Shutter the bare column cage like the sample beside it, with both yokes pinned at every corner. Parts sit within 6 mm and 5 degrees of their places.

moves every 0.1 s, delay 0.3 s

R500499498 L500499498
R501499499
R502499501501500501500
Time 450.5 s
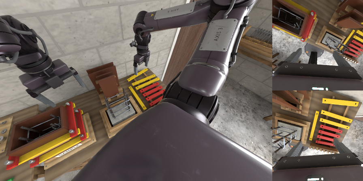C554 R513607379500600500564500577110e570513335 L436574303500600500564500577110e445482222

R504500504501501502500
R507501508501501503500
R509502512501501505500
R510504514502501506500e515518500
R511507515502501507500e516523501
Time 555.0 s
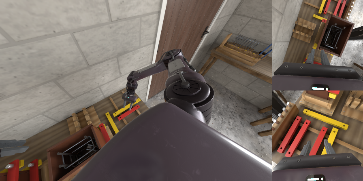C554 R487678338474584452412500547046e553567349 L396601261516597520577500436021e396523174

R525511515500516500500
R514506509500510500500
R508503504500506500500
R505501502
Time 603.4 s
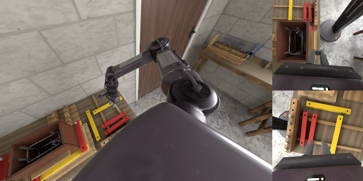C553 R457660335483596480423500564028e534556353 L385612230533592521553500415016e402539153

L486545503500488501500
L492541507500490501500
L496538509500492501500
L498536509500493501500
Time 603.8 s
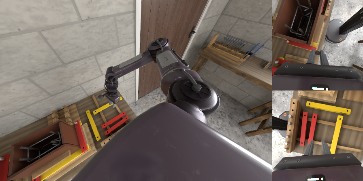C553 R457661335483597480423500564028e534556354 L370628223527592528573500432016e402542152

L499529508500495501500
L500520506500496501500
L501512504
L502508503500499500500
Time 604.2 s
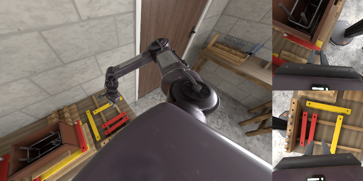C553 R457661335483597480423500564028e534556353 L367646226523592531581500442016e399546156

L501504502500499500500
hold
hold
L502499499
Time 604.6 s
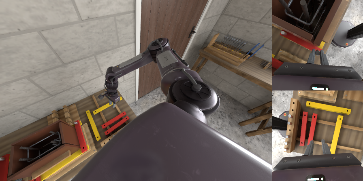C553 R457661335483597480423500564028e534556353 L367653229521592532583500445016e398549159

hold
hold
hold
hold
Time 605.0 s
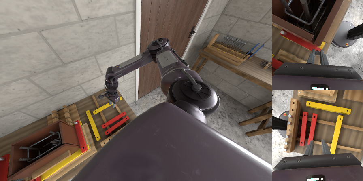C553 R457661335483597480423500564028e534556353 L367653229521592532584500445016e398549159

hold
L502498501
L503498501
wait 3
L502503500
L503506499
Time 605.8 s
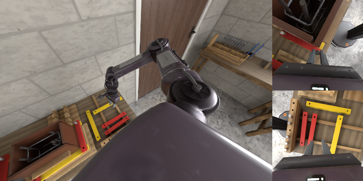C553 R457661335483597480423500564028e534556353 L367653229521592532584500445016e398549159

L502508499
L501507499
L502507499
L501507499
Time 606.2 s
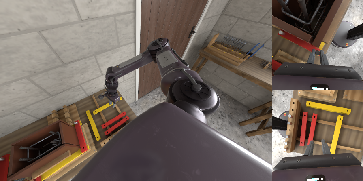C553 R457661335483597480423500564028e534556353 L367655229521592532584500445016e397549159

L500504497
L500501495
hold
hold
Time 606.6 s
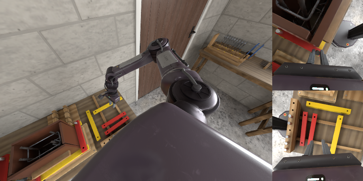C553 R457661335483597480423500564028e534556353 L367659228521592532584500445016e397551160

L501499500499500500500
hold
hold
hold
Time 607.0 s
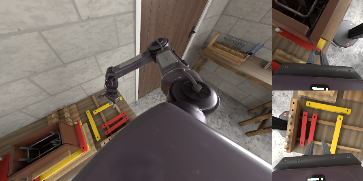C553 R457661335483597480423500564028e534556353 L367659227521592532584500445016e397551160

L503500501
L505502503
L504504502
L502505501
L501505500
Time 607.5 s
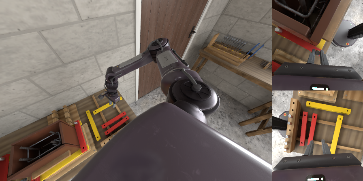C553 R457661335483597480423500564028e534556353 L367659228521593531584500445016e397551160

L501506500
L501507500
L501507500
L501508500
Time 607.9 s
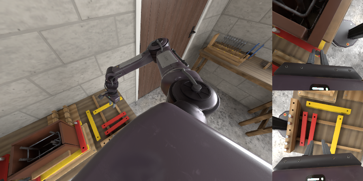C554 R457661335483597480423500564028e534556353 L368662228521593531584500445016e397552161

L501509500
L501507500
L501504500
L501502500
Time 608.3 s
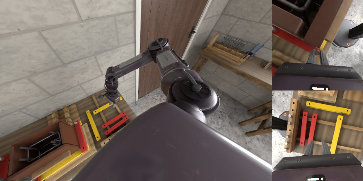C553 R457661335483597480423500564028e534556353 L368665228521593531584500445016e396553163

hold
hold
hold
hold
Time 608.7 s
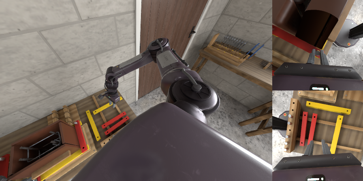C553 R457661335483597480423500564028e534556353 L368668228521593531584500445016e396555164

L501499500500500500511
hold
hold
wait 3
R505502495500498501507 L500495497
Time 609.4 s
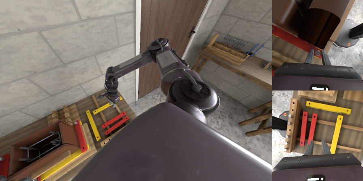C553 R457661335483597480423500564028e534556353 L368668229521593531584500445027e395555165

R512506487499494501500 L497488492
R522511476498490501500 L492480490
R531516467497486502500 L488474490501498500500
R536519461496483502500 L483466497501496500500
R538520459496482502500 L476457507501494499500
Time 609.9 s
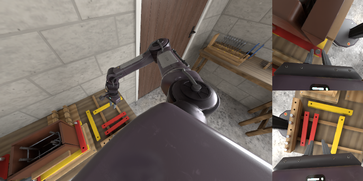C554 R459662333483596479421500561028e535556353 L367666227521593531584500445027e396554163

R536521461496483502500e505507499 L472451517502492499500
R533519464496484502500 L472449523503491499500e494484513
R527515472497487501500 L474449525503490498500
R520510480498491500500 L477449527503490499500
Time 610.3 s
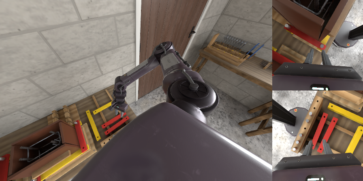C553 R473670317487595470408500540035e541560353 L358651226519592534587500450027e397550161

R513506487499494500500 L480449528503490499500
R508504493499497500500 L482448530503490499500
R504502497 L484451530503491499500
L486456528503492499500
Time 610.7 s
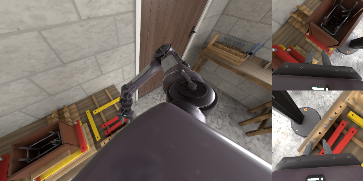C553 R485676304492593464402500521035e542562352 L346629237516590541593500464027e395543165

L489464522502493500500
L493475515501495500500
R501499499 L496484509501497500533
L499490505501498500500
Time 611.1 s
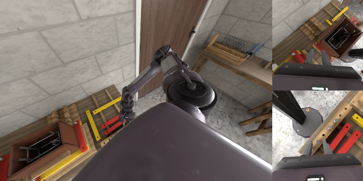C553 R487678302493593463402500518035e542563352 L338607250511588547597500477027e393537173

L500495502
L501498500
hold
hold
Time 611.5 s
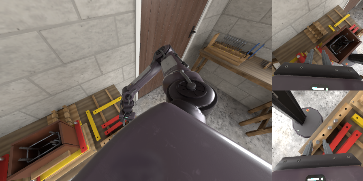C554 R487678301493593463402500518035e542563352 L336599255508587549599500483027e393535177

hold
hold
hold
hold
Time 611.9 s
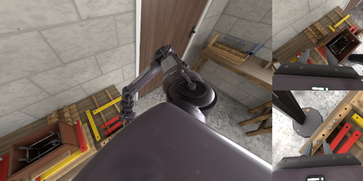C554 R487678302493593463402500518035e542563352 L336599255508587549599500483060e393534177

R501500500
R502500501
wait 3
R501509499500499501500
R501517499
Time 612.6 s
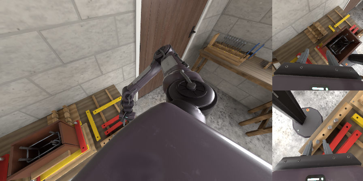C554 R487678302493593463402500518035e543563352 L336599255508587549599500483060e393534177

R501518499
R501516500501500500500
R501512499
R501509499500500500466
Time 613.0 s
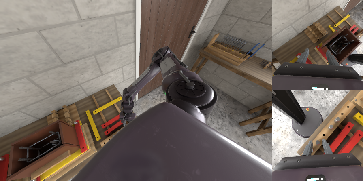C553 R487683302493592463402499517035e541565352 L336599255508587549599500483060e393534177

hold
hold
hold
hold
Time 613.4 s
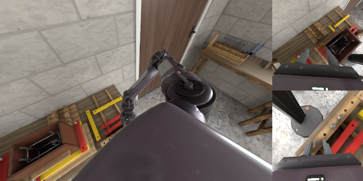C554 R487688302493593463402500517035e539569351 L336599255508587549599500483060e393534177

hold
R501498500
R502490500
R501480500
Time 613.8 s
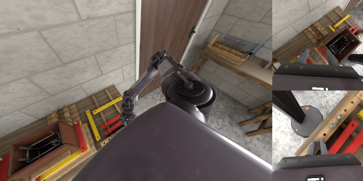C554 R487688302493593463402500517017e538569351 L336599255508587549599500483060e393534177

R501474500
R501473499e507485503
R500472499e507484503
R496470497500502500500e505486502
